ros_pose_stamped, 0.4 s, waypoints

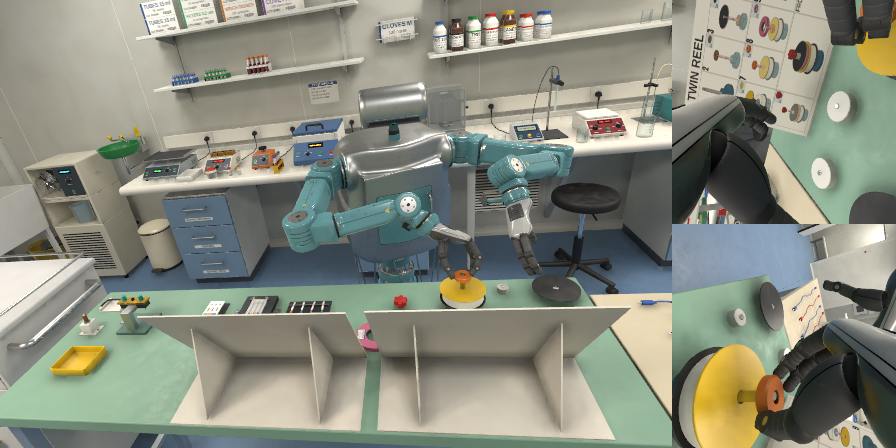R 536 -6 113, 49 -4 -87, 21 98 7, 34, tips 15 20 124, 21 71 125, 4 67 125. L 603 149 153, 30 37 -88, -78 62 0, 96, tips 15 27 115, 21 -120 115, 4 -120 117. Base. Camera 1305 -445 715, -88 15 -44, 24 96 -14
right_pose: {position: {x: 0.5361, y: -0.0057, z: 0.1134}, orientation: {x: 0.109, y: 0.961, z: 0.009, w: 0.254}}
right_gripper: {position: 0.0345}
right_thumb: {thumb_x: 0.0148, thumb_y: 0.0197, thumb_z: 0.1243}
right_index: {index_x: 0.0211, index_y: 0.0709, index_z: 0.1255}
right_middle: {middle_x: 0.0038, middle_y: 0.0674, middle_z: 0.1255}
left_pose: {position: {x: 0.6029, y: 0.1493, z: 0.1529}, orientation: {x: -0.421, y: 0.874, z: 0.105, w: 0.220}}
left_gripper: {position: 0.0960}
left_thumb: {thumb_x: 0.0155, thumb_y: 0.0266, thumb_z: 0.1147}
left_index: {index_x: 0.0214, index_y: -0.1198, index_z: 0.1152}
left_middle: {middle_x: 0.0040, middle_y: -0.1201, middle_z: 0.1169}
base: {forward: 0.0000, left: 0.0000, turn_left: 0.000}

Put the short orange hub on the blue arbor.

right_pose: {position: {x: 0.5358, y: -0.0056, z: 0.0847}, orientation: {x: 0.109, y: 0.961, z: 0.009, w: 0.255}}
right_gripper: {position: 0.0194}
right_thumb: {thumb_x: 0.0158, thumb_y: 0.0277, thumb_z: 0.1233}
right_index: {index_x: 0.0211, index_y: 0.0649, index_z: 0.1245}
right_middle: {middle_x: 0.0040, middle_y: 0.0638, middle_z: 0.1243}
left_pose: {position: {x: 0.6029, y: 0.1492, z: 0.1529}, orientation: {x: -0.421, y: 0.874, z: 0.105, w: 0.220}}
left_thumb: {thumb_x: 0.0157, thumb_y: 0.0261, thumb_z: 0.1144}
left_index: {index_x: 0.0213, index_y: -0.1197, index_z: 0.1154}
left_middle: {middle_x: 0.0040, middle_y: -0.1203, middle_z: 0.1169}
base: {forward: 0.0002, left: 0.0001, turn_left: 0.000}
